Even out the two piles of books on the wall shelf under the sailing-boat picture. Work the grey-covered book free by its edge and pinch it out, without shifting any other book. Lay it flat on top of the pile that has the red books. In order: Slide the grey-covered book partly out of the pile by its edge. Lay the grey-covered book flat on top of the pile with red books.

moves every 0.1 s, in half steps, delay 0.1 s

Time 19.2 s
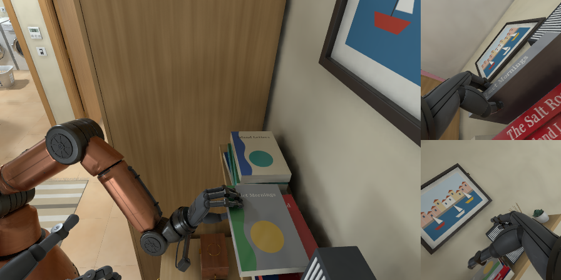C536 R470564293570483569568488428081t513490603i518589604m503590605r489590602e350570253 L521610343600495505505600500016t513480604i519452605m504450605r490450603e427590375

hold
Lt506471489r500506498
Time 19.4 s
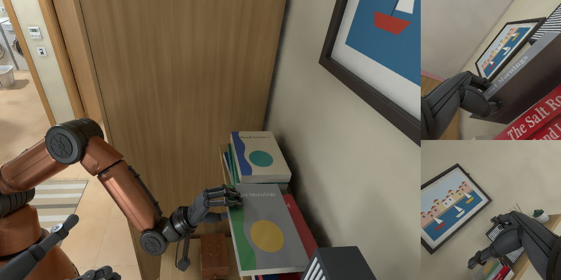C536 R470564293570483569568488428081t513490603i518589604m503590605r489590602e350570253 L521610343600495505505600500016t513480604i519452605m504450605r490450603e427590375

hold
L500504500
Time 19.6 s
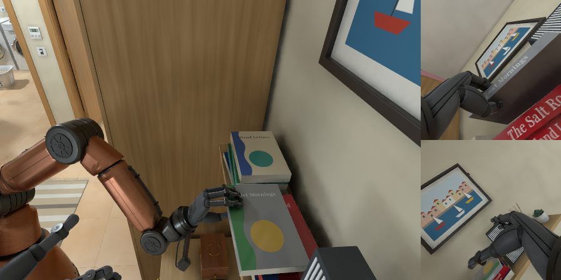C536 R470564293570483569568488428081t513490603i518589604m503590605r489590602e350570253 L521610343600495505505600500016t513480604i519452605m504451605r490450603e427590375

L502518504
L502526506
